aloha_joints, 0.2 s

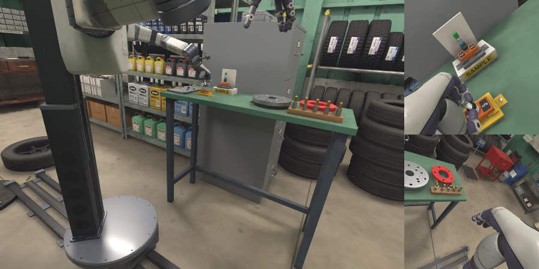R joints 91 56 -56 105 72 -97 42, 555 -286 1209, 0 0 -100, 100 0 0, 96, tips 15 -12 123, 21 106 124, 4 106 125, -13 107 122, -28 104 102. L joints 87 64 -103 116 43 -76 104, 539 325 931, 7 -8 -99, -77 -63 0, 5, tips 18 -32 107, 19 -60 108, 7 -44 67, -10 -41 60, -22 -41 54. Torso joints 713. Base. Camera 228 -903 1129, 23 90 -38, 97 -22 5
[1.511, 1.123, -1.791, 2.032, 0.749, -1.330, 1.812, 0.05, 0.018, -0.032, 0.107, 0.019, -0.060, 0.108, 0.007, -0.044, 0.067, -0.010, -0.041, 0.060, -0.022, -0.041, 0.054, 1.583, 0.985, -0.983, 1.837, 1.258, -1.693, 0.731, 1.00, 0.015, -0.012, 0.123, 0.021, 0.106, 0.124, 0.004, 0.106, 0.125, -0.013, 0.107, 0.122, -0.028, 0.104, 0.102, 0.713, 0.000, 0.000, 0.000]

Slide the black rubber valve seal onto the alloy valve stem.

[1.496, 1.112, -1.799, 2.023, 0.732, -1.331, 1.820, 0.00, 0.018, -0.035, 0.105, 0.019, -0.056, 0.106, 0.007, -0.044, 0.067, -0.010, -0.041, 0.060, -0.021, -0.041, 0.054, 1.584, 0.984, -0.983, 1.835, 1.257, -1.693, 0.731, 1.00, 0.015, -0.012, 0.123, 0.021, 0.106, 0.124, 0.004, 0.106, 0.125, -0.013, 0.107, 0.122, -0.028, 0.104, 0.102, 0.713, 0.000, 0.000, 0.000]
